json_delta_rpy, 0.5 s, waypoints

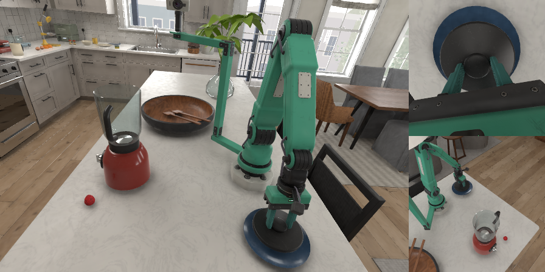R 188 208 70, 8 8 -99, 74 -67 0, 51. Camera 664 297 585, -65 -57 -50, -69 72 9

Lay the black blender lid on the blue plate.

{"arm": {"position": {"x": -0.5, "y": 2.1, "z": -11.2}, "rotation": {"roll": -0.1, "pitch": 0.1, "yaw": 0.5}, "grip": 0.35}}
